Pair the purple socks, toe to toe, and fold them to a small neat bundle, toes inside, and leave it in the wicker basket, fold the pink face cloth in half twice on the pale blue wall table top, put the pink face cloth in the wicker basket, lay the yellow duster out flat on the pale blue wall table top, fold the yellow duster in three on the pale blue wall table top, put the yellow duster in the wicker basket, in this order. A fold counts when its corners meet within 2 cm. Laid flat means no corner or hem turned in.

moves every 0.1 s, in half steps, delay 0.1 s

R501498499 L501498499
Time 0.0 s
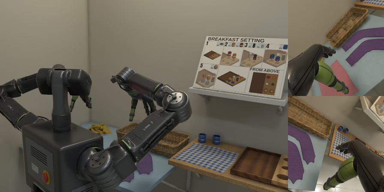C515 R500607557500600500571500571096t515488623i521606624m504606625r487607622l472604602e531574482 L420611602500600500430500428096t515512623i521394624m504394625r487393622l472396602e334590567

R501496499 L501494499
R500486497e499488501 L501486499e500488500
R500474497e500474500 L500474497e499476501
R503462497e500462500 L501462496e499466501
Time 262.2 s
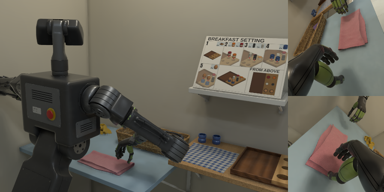C515 R479674582490599506416488553046t515516624i521577625m504577625r487578621l472580609e533621500 L401666634508600499401509514046t515484624i521423625m504423625r488422621l472421610e316585606

R501536499
R499530499503500500500
R499516499
hold
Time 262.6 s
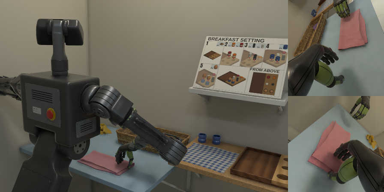C515 R479681582490599507416488553046t515516624i521577625m504577625r487578621l472580609e531623500 L401666634508600499401509514046t515484624i521423625m504423625r488422621l472421610e316585606

hold
R501500496
R501506496
R501510496
R500510497
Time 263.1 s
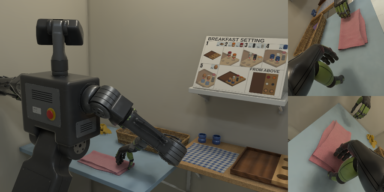C515 R479682582490599507416488553046t515516624i521577625m504577625r487578621l472580609e531623499 L401666634508600499401509514046t515484624i521423625m504423625r488422621l472421610e316585606

R500510497
R501508499
R501506499
R500504497
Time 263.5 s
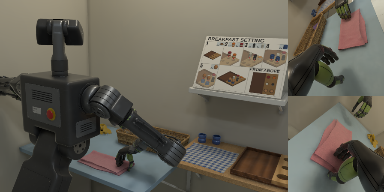C515 R479684582490599507416488553046t516516624i521577625m504577625r487578621l472580609e530624499 L401666634508600499401509514046t515484624i521423625m504423625r488422621l472421610e316585606

Rt499501501
R500504497499500501500
Rt499501501
hold
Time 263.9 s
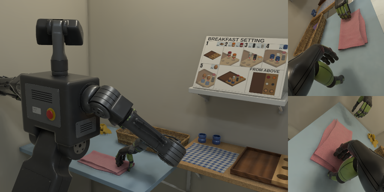C515 R479684582490599506416488553046t516517625i521577625m504577625r487578621l472580609e530624500 L401666634508600499401509514046t515484624i521423625m504423625r488422621l472421610e316585606

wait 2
Rt499505500i500496501m500496501r500495500l500496500
R500504497t499506500
R500504497501502501500i500495500m500495500r500495500l500496500
Rt500506500i500493500m500494500r500495500l500496500
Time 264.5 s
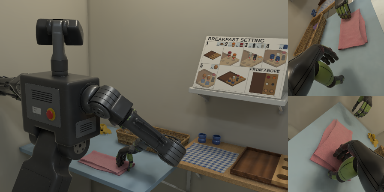C515 R479684582490599506416488553040t515520625i521574626m504574626r487573621l472576609e530624500 L401666634508600499401509514046t515484624i521423625m504423625r488422621l472421610e316585606

Rt500506500i500493500m500494500l500496500
Rt500506500i500494500m500495500r500496500l500496500
Rt500507499i500493499m500494499r500496500l500495500
R500502497500500500500t500507499i500493499m500494499r500496500l500495500
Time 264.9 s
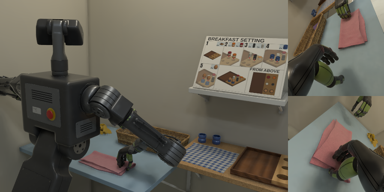C515 R479684582490599506417488554029t515524625i521567626m504568626r487568621l472571609e530624499 L401666634508600499401509514046t515484624i521423625m504423625r488422621l472421610e316585606

R500502497t500506500i500494500m500495500r500496500l500495500
R500502497t500504500i500495500m500496500r500496500l500494500
R500504497t500504500i500495500m500496500r500496500l500494500
Rt500506500i500493500m500495500r500496500l500494500
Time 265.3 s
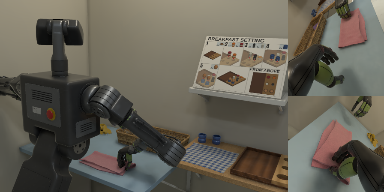C515 R479684582490599507417488554016t515530625i521561626m504562625r487563621l472564610e530624499 L401666634508600499401509514046t515484624i521423625m504423625r488422621l472421610e316585606

Rm500495500r500496500l500494500
Rt500506499i500492499m500495500r500496500l500494500
Rt500507499i500497499m500495500r500495500l500494500
Rt500507499m500495500r500495500l501494500
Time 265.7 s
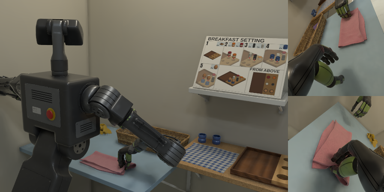C515 R479684582489599507417487554007t515534625i521556626m504557626r487558621l472556610e530624500 L400666634508600499401509514046t515484624i521423625m504423625r488422621l472421610e316585606

Rm500494500r500495500l501494500
Rt500503499i500497499m500498499r500493500l501497500
Rt501516495i499490497m501495498r500494500l500498499
Rt503529488i499483494m501492496
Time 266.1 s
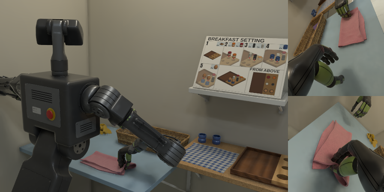C515 R479684582489599507417487554006t515535625i521556626m504555626r487551622l473551610e530624499 L401666634508600499401509514046t515484624i521423625m504423625r488422621l472421610e316585606

Rt504537481i498479490m501489494
hold
Ri497480491r500499500
Rt503535482r500499500
hold
